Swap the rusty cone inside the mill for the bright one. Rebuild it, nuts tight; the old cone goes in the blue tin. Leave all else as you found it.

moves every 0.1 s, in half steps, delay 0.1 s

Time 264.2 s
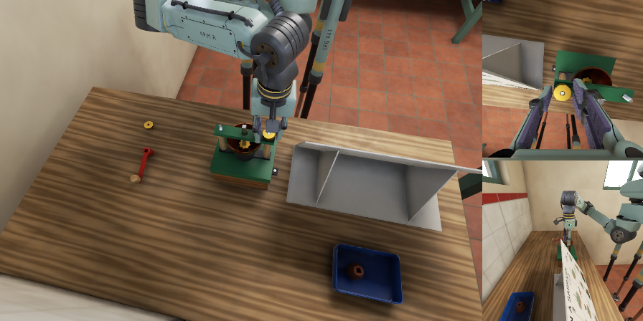C563 R511627337500600501401501488037e446588396

R500500500500418500500
R500500500500462500500
R500500500
hold
R500500500500500500482
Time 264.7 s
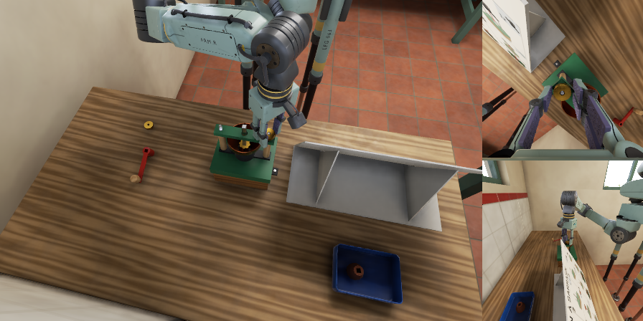C563 R511626337500600501417500444037e446592393

hold
hold
hold
hold
hold
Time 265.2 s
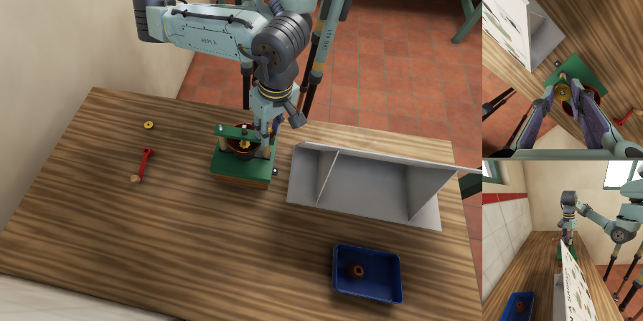C563 R511626337500600501417500444028e446592393

hold
hold
R500500500500526500500e501484508
R500500500500568500500e505460522
R500500500500598500500
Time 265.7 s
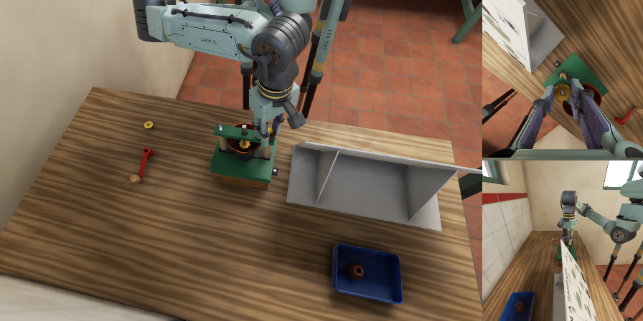C563 R511626337500600501410500457028e446588396

R500500500500606500500e510448530
R500500500500606500500
R500500500500608500500e507472517
R500500500500608500500e499500503
R500500500500606500500e501498502
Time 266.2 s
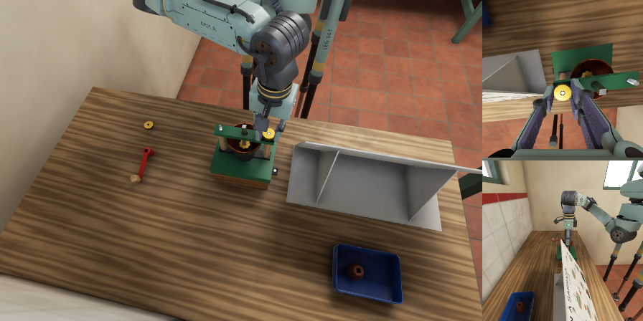C563 R511627337501600500415500552028e448580401

R500500500500608500500e501498502
R500500500500606500500e499498503
R500500500500604500500e501498502
R500500500500604500500e499502498
R500500500500606500500e500500500
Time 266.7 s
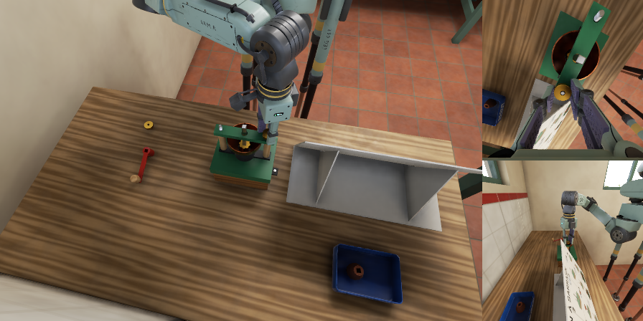C563 R511627337501600499499501600028e448579401

R500500500500608500500e501496502
R500500500500606500500e499504498
R500500500500606500500e499502498
R500500500500608500500e500498500
R500500500500606500500e499502498
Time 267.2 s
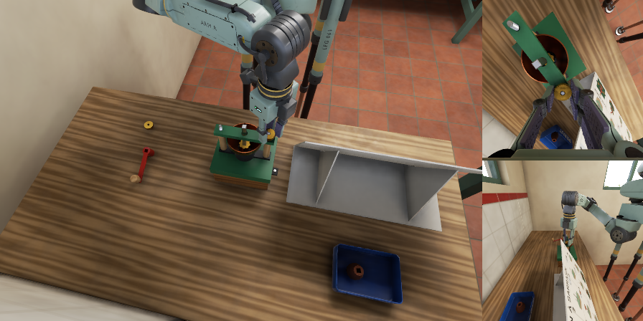C563 R511627337500600499585501553028e448579401

R500500500500606500500e500500500
R500500500500604500500e500498500
R500500500500608500500e498504496
R500500500500608500500e499502498
R500500500500606500500e502494504
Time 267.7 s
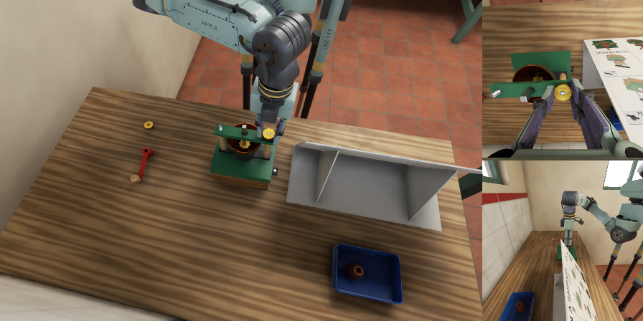C563 R511627337499600500590501456028e448579400

R500500500500608500500e501498502
R500500500500608500500e499504498
R500500500500606500500e500498500
R500500500500608500500e502490504
R500500500500604500500e504488505
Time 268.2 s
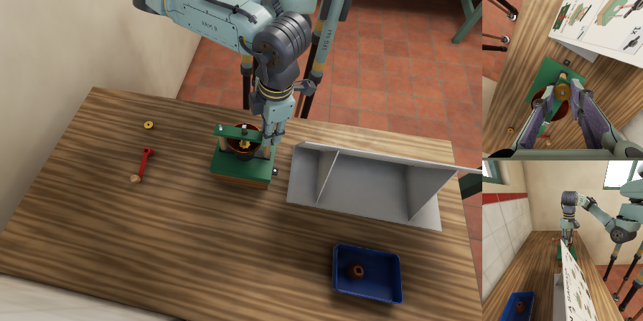C563 R511627337499600500509501400028e449578401

R500500500500580500500
R500500500500540500500
hold
hold
R500500500500500500510
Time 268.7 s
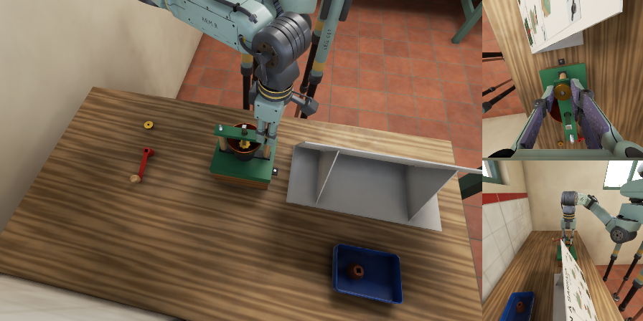C563 R511627337499600501463500407028e449576402

R500500500500500500509
hold
hold
R500500500500492500500
R500500500500456500500
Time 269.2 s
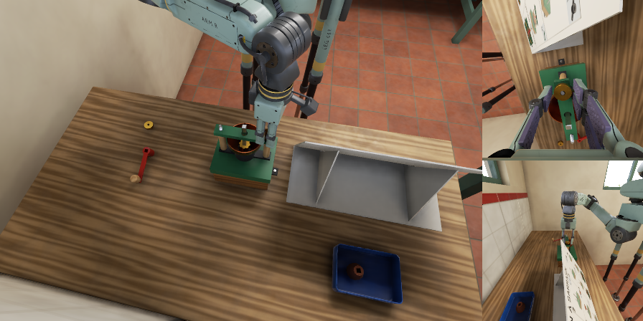C563 R511627337499600501463500407037e449576402

R500500500500416500500
R499502498500396500500
R499502498500392500500e488552472
R502500499500392500500e497520488
R501500502500392500500e499506498
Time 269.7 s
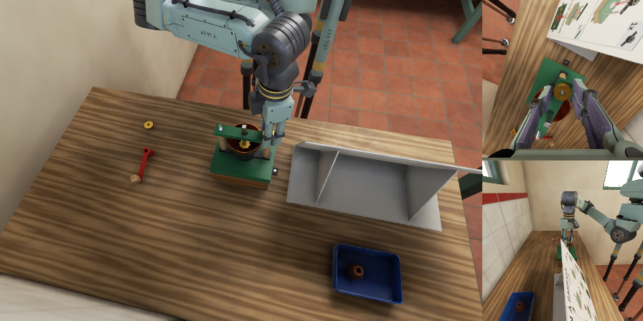C563 R511627337500600500545500411037e446588396

R501500502501396502500e500500500
R500500500500392500500e502490506
R500500500500392500500e500496504
R500500500500394500500e498502501
R500500500500394500500e499498503
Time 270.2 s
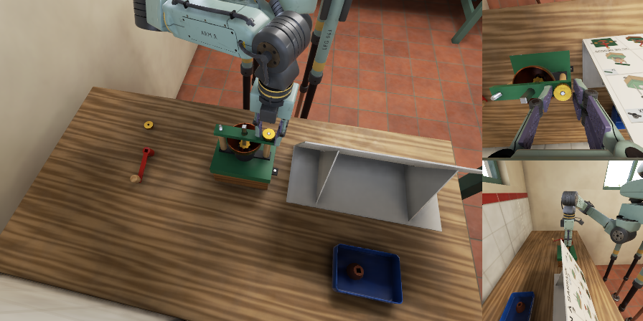C563 R511627337500600499599500490037e446588396

R500500500500392500500e497506499
R500500500500392500500e498502501
R500500500500394500500e500502500
R500500500500394500500e500502500
R500500500500394500500e500500500
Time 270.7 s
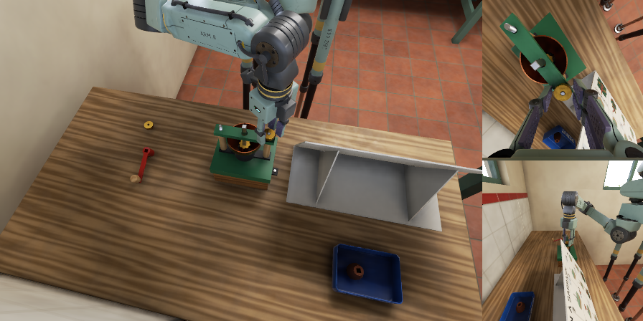C563 R511627337500600500561500579037e446588396

R500500500500392500500e499504498
R500500500500392500500e499498503
R500500500500394500500e500490506
R500500500500394500500e500498500
R500500500499392498500e500500500
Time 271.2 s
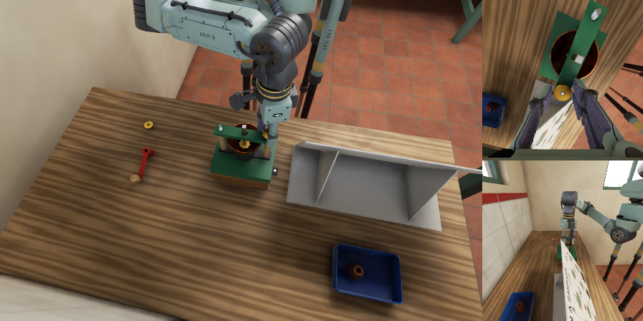C563 R511627337501600500464500593037e446588396

R499500498499394498500e499504498
R500500500498394501500e501502497
R500500500498394501500e502498499
R500500500500394500500e500504496
R500500500500392500500e502496499
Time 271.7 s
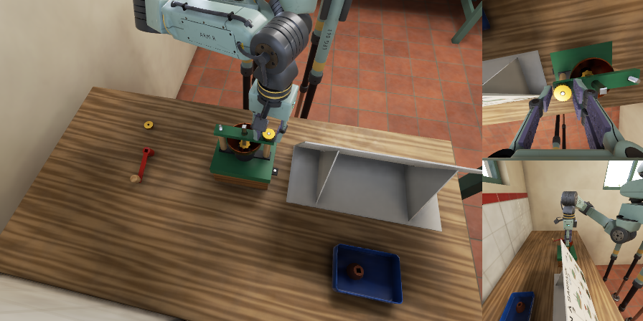C563 R511627337501600500402500519037e446588396

R500500500500392500500e500508494
R500500500500400500500
R500500500500438500500e498528484
hold
hold
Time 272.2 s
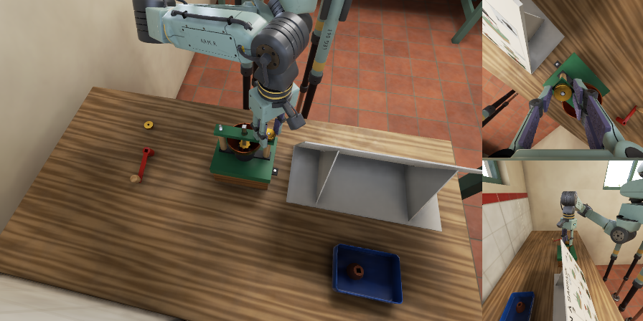C563 R511627337500600501417501444037e446592393

R500500500500500500482
hold
hold
hold
hold
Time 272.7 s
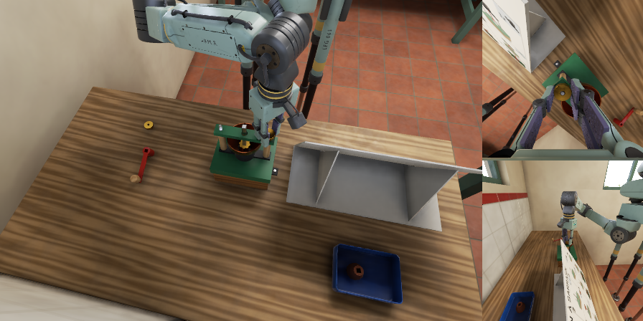C563 R511627337500600501417500444028e446592393

hold
R500500500500508500500
R500500500500546500500e503478512
R500500500500586500500e506456524
R500500500500602500500e508448529
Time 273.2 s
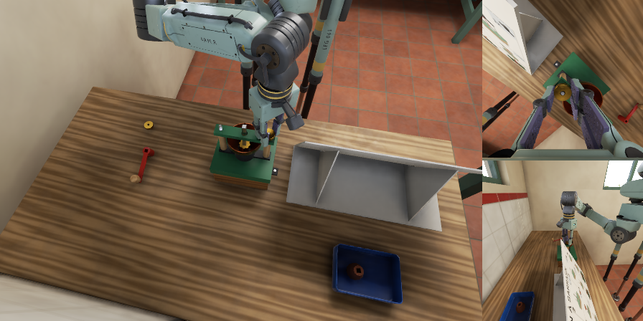C563 R511627337500600501406501465028e446588396

R500500500500606500500e510446530
R500500500500608500500e508464520
R500500500500604500500e505482511
R500500500500608500500e502496504
R500500500500606500500e502496504
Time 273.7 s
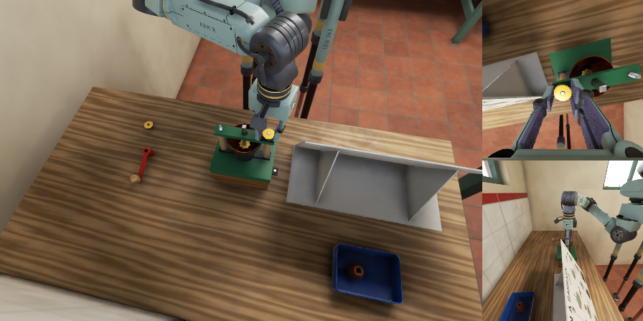C563 R511627337501600500421501561028e448580401

R500500500500606500500e503496501
R500500500500608500500e498506496
R500500500500608500500e500500500
R500500500500606500500e501496502
R500500500500606500500e498506496
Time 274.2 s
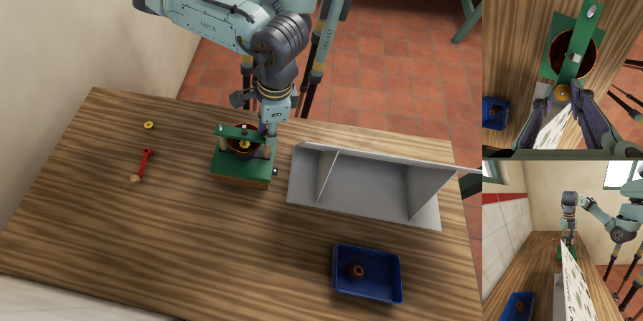C563 R511627337500600499510501599028e448579401

R500500500500606500500e500500500
R500500500500606500500e501496502
R500500500500606500500e498506496
R500500500500608500500e500500500
R500500500500606500500e501494502
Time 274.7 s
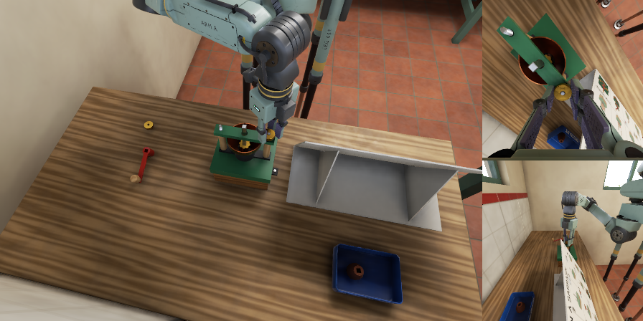C563 R511627337499600499594501535028e448579401

R500500500500608500500e500498500
R500500500499608498500e500500500
R500500500500608500500e499502498
R500500500500606500500e499502498
R500500500500606500500e498502501
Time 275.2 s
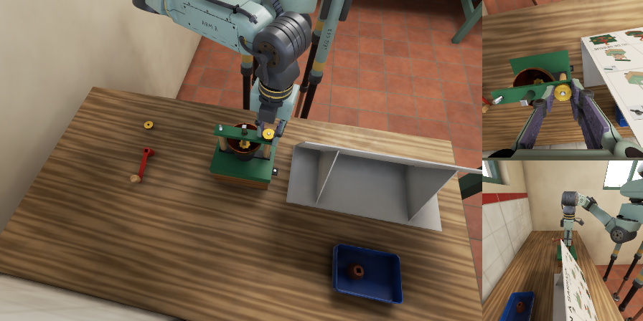C563 R511627337499600500585501447028e448579400

R500500500500606500500e498502501
R500500500500606500500e499502498
R500500500500606500500e502492504
R500500500500606500500e507478512
R500500500500602500500e504488509
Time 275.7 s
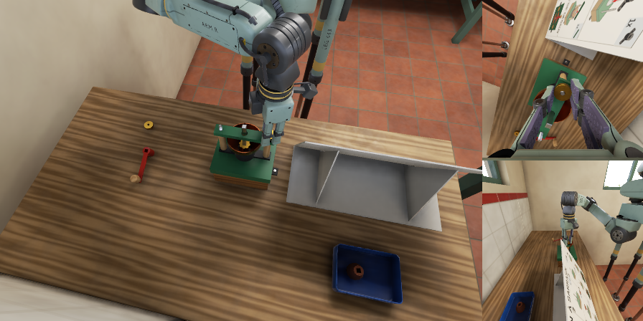C563 R511627337499600501499501400028e449577401

R500500500500562500500
hold
hold
hold
R500500500500500500510
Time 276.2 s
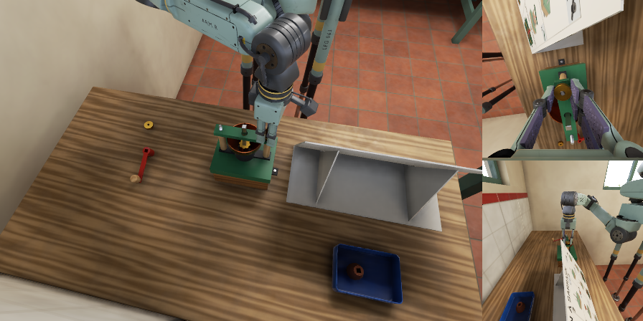C563 R511627337500600501462501407028e449576402

R500500500500500500509
hold
hold
hold
hold
R500500500500476500500
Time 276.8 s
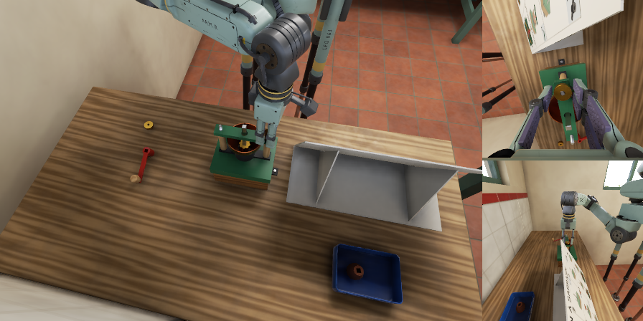C563 R511627337500600501462501407037e449576402

R500500500500432500500
R500500500500402500500
R500500500500394500500
R500500500500392500500e494526485
R500502500500396500500e498506496
